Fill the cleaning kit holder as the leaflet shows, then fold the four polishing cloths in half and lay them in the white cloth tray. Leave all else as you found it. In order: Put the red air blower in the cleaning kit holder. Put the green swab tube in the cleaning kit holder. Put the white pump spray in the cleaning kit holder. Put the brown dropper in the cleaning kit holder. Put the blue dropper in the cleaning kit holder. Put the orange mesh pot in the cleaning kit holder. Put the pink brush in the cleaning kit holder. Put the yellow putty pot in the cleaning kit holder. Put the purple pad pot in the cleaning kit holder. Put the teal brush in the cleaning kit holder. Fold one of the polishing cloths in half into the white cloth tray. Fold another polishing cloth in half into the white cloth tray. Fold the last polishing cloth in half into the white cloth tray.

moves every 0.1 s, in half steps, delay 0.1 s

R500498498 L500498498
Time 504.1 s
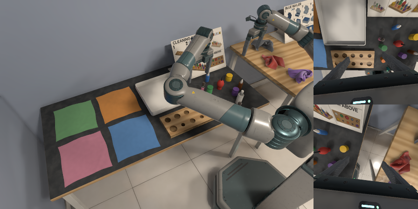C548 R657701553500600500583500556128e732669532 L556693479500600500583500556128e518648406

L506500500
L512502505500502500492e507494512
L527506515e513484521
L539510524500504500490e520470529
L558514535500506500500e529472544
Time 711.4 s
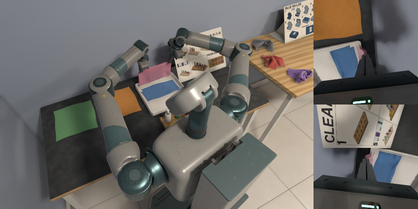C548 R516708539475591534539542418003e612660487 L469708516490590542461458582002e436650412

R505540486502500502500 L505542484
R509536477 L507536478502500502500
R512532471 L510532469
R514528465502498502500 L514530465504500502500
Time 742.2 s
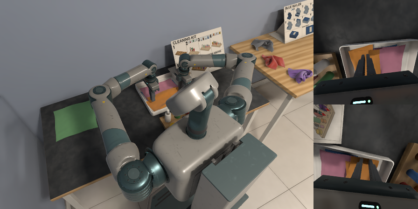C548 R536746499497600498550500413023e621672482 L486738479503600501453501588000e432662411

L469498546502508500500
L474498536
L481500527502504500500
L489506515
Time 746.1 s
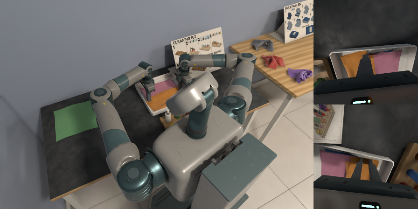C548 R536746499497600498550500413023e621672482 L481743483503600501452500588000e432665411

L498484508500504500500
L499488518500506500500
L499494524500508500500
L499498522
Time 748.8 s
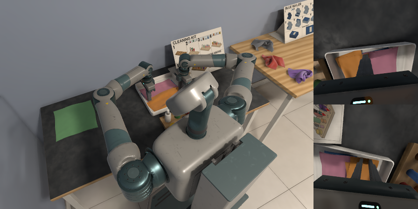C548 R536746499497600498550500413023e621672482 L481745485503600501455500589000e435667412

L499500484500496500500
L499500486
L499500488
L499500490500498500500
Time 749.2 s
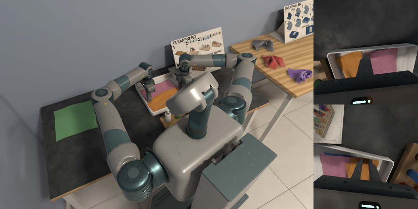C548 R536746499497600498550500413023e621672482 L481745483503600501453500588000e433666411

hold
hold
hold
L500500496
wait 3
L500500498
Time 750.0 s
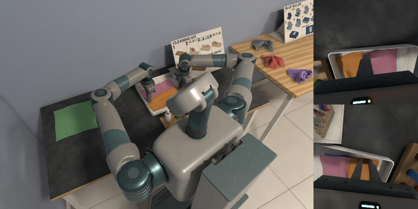C548 R536746499497600498550500413023e621672482 L481745483503600502452500588000e432666411

L500500502500502500500
L500500504
L500500508500504500500
L501500510500506498500
L501500514500506498500
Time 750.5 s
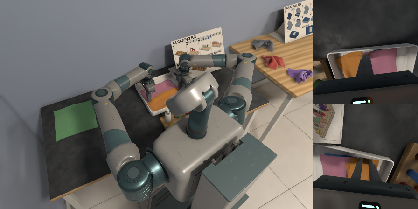C548 R536746499497600498550500413023e621672482 L481745484503600501454500589000e434666412

L501500514500506500500
L501500516500508500500
L501500516
L501500516502508500500
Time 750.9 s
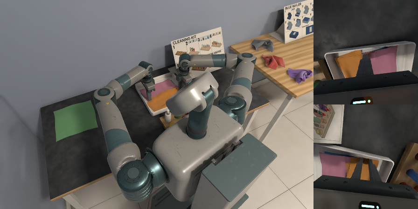C548 R536746499497600498550500413023e621672482 L481745486503600501457501590000e436667412

L503500514
L503500512502506500500
L501500510
L500500508500504500500
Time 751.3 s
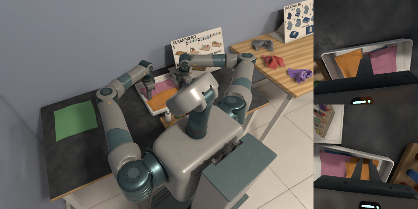C548 R536746499497600498550500413023e621672482 L481745489503600501460500591000e438667413

hold
hold
hold
hold
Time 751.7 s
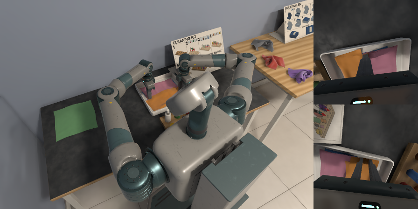C548 R536746499497600498550500413023e621672482 L481745490503600501461500592000e439667414

R500492498 L502492500
R500484498 L502484500
R500472498 L502472500
R500458498500500500507 L500458498500500500522
R498444498e496476504 L500444494
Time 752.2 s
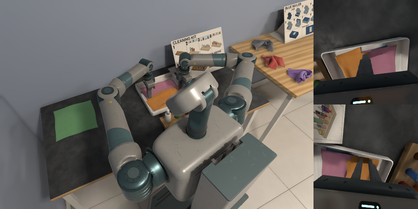C548 R536743500497600498550500413030e621671482 L481742490503600501461500592004e439665414

R494432500500500500506 L499432490502498500527
R490424505 L499424484502496498500
R484416509500500502508 L497418478502494498510
R481412513 L496414472500492498500
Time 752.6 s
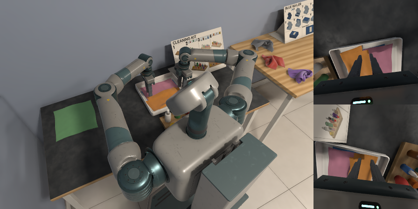C548 R535732501497600498550500413044e620667483 L481731489503600502459500591041e436659413

R477408515498500502507 L496412466500492498510
R475408517498500502500 L498410464500490496500
R475408515498500502500 L496410464502490496500
R475414515 L496416466500490496500
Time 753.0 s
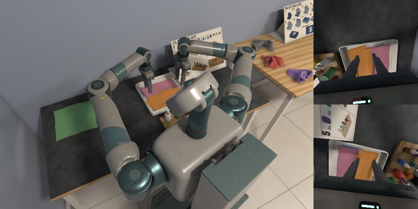C548 R531718503495600497550500413051e616663485 L481718484505600502455500589051e431651410

R479424513500502502500 L496424470502492498500
R482442509 L499442474500494498500
R488458507 L499458480
R494474502 L499476488
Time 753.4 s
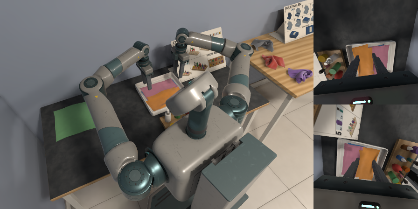C548 R528708506494600497549500413051e613660486 L480708480506600503451500587051e428646408

R496486500
R498492498500500500500
R500496498
hold
hold
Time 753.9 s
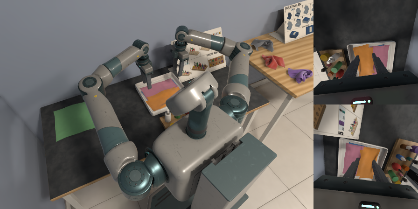C548 R528706506494600497549500413051e611659487 L480706479506600503451500587051e428644407

B503503498
B510513493
B520525486
B528536480
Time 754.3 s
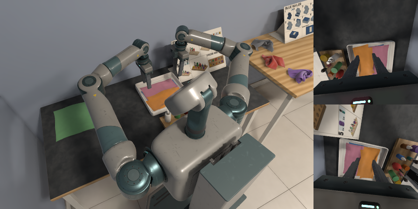C548 R526706506494600497547500412051e608659486 L478706481505600503453500588051e422644410

R490498497 B532541477
B531540478
B526532481
B517521487
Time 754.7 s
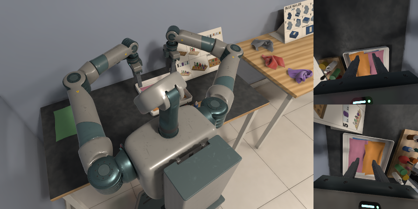C548 R514706507494600497542500409051e599659483 L465706485507600503458501591051e410644416

hold
hold
hold
hold
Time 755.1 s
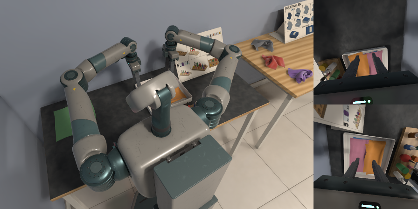C548 R515706508494600497541500409051e596659481 L465706486506600503459500591051e405644419

hold
hold
hold
hold
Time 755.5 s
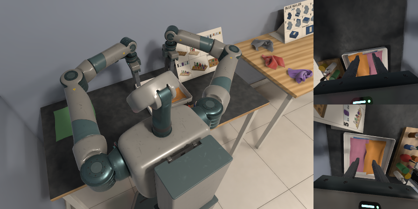C548 R514706508494600497541500409051e595659481 L464706486506600502459500591051e405644419

R498498496 L498498496
R492498494 L492498494
R483498491 L481500491
R475498487 L475498487
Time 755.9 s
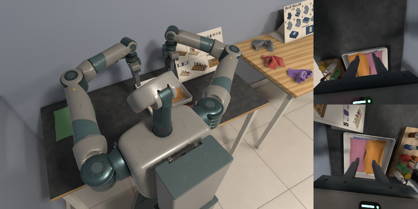C548 R513706508494600497541500409051e595659481 L464706486506600502459500591051e405644419

R467498484 L467498484
R459498480 L459498480
R449498477 L449498477
R440498473 L441500475
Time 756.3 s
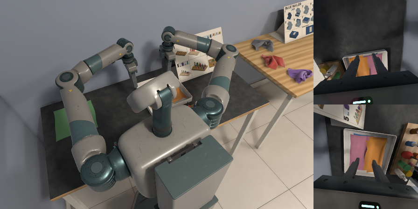C548 R508706506494600497541500409051e592659483 L459706484506600503459500591051e401644417

R430498470 L430500472
R424500468 L424500468
R416500465 L416500465
R410500461 L410500461
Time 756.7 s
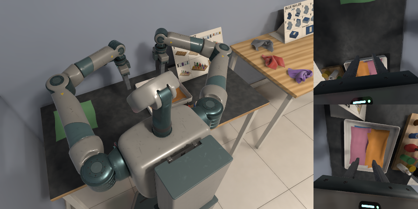C548 R498706502494600497541500409051e584659486 L448707480506600503459500591051e392645412

R403500457 L403500457
R397500456e401496520 L397500456
R391500454e397494518 L391500454
R387498454e391492512 L387500452
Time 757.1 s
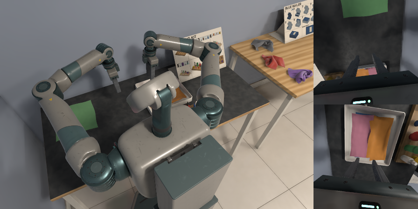C548 R480707495494600497541500409051e566658490 L431707473506600503459500591051e377645401

R383500450 L383500452
R379500451 L379502451
R377498449 L377498451
R375500449 L377500449
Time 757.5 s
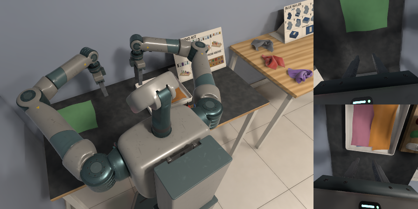C548 R464707489494600497541500409051e553658491 L414707467506600503459500591051e369647393

R375500447 L377502447
R375500447 L375502449e448506425
R377500447 L377500449
R377500449 L377500451
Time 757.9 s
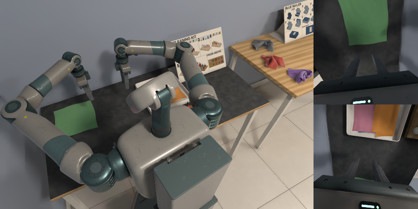C548 R444707481495600497541499409051e533657490 L394708459507600503459500591051e359648380

R381502451 L381500451
R383500452500502502500 L383500452
R387500452 L387500454
R391500454 L391500456
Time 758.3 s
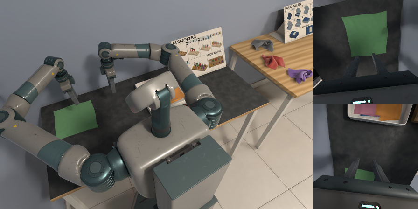C548 R422708472495600497540499408051e509656483 L373708451507600503459500591051e351649366

R397500456 L397500458
R404500459 L404500459500502502500
R410500463 L410500463
R416500467 L418498465
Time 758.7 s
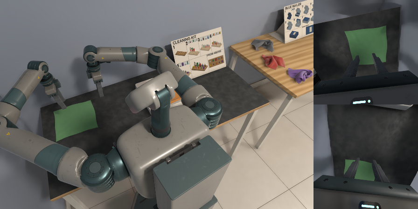C548 R408708467495600497540499408051e497655477 L358708445507600503460500592051e348650360

R424500468 L424498468
R432500470 L432498472
R440498473 L441498475e495500488
R449498477 L449498477e497494488
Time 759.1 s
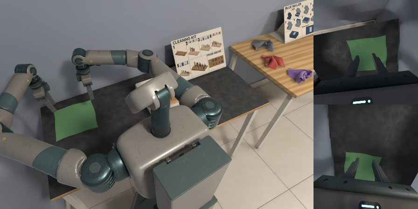C548 R395709462495600497540499408051e485654469 L346709440507600503460500592051e346651354

R459498482 L457498480e498498494
R467498486 L465498484e498500498
R477498489 L477498489
R486498493 L486498493
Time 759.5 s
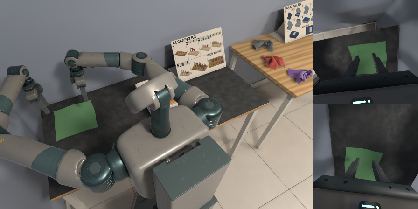C548 R388708459494600497540499408051e477653463 L339709438507600503460500592051e345651352

R494500494
hold
hold
hold
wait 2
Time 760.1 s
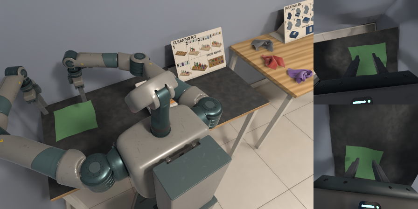C548 R386709458494600497540500408051e475653461 L337709437506600503460500592051e345651351

R504498500
R506498502 L506496500
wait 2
L504498500
hold
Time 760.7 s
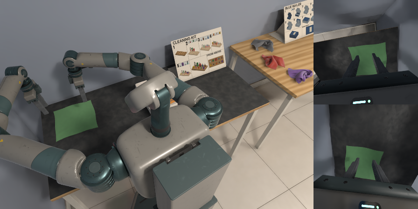C548 R387709459494600497540500408051e476653461 L337709437506600503460500592051e345651351

L502498500
hold
R504500498 L504500500
R504506498 L504504500
R504516498 L504516500
R504528500 L504528500
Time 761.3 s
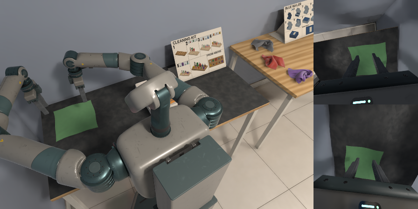C548 R387709458494600497540500408051e476653461 L338709437506600503460500592051e345651351

R506542500502500498500 L506542500
R506556500 L506554500498500502500
R506566498 L506566500
R508574498 L506574500
